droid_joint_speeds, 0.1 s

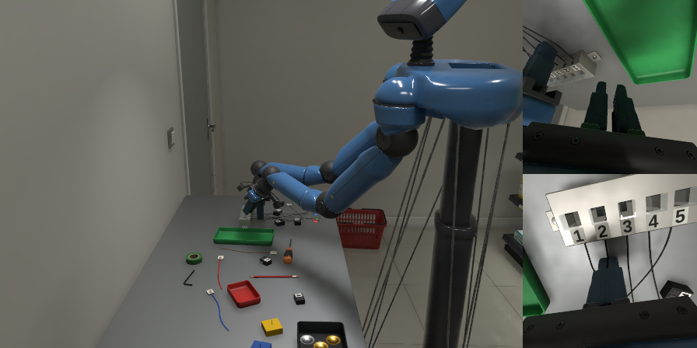R joints 7 37 55 0 -92 158, 644 -288 31, 0 -1 -100, 25 -97 1, 1. L joints -35 36 65 -7 -65 12, 655 -165 110, 53 -25 -81, 42 91 0, 13. Torso joints 731. Base. Camera 56 1493 853, 29 -90 -32, -95 -30 -2

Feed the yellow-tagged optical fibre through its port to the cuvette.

[0.01, 0.06, -0.11, 0.00, 0.05, -0.01, 1.00, 0.00, 0.00, 0.00, 0.00, 0.00, 0.00, 0.86, 0.000, 0.000, 0.000, 0.00]
